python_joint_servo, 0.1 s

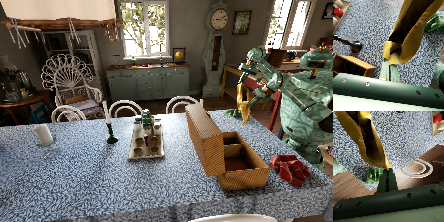R joints 147 26 -97 93 149 -121 30, 540 -128 355, 32 -11 -94, 91 -23 33, 2. L joints 106 34 -63 107 118 -101 23, 557 59 265, 33 -45 -83, -94 -21 -26, 2. Torso joints 181. Base. Camera 1157 922 683, -6 -90 -44, -100 9 -3
right.servo_j([2.572, 0.461, -1.700, 1.618, 2.601, -2.111, 0.524])
right.gripper.move(0.002)
left.servo_j([1.853, 0.586, -1.099, 1.866, 2.059, -1.771, 0.398])
left.gripper.move(0.002)
torso.move(0.181)
base.move(0.000, 0.000, 0.000)

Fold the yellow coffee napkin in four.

right.servo_j([2.540, 0.476, -1.663, 1.629, 2.598, -2.126, 0.503])
right.gripper.move(0.004)
left.servo_j([1.940, 0.566, -1.148, 1.828, 2.149, -1.863, 0.423])
left.gripper.move(0.001)
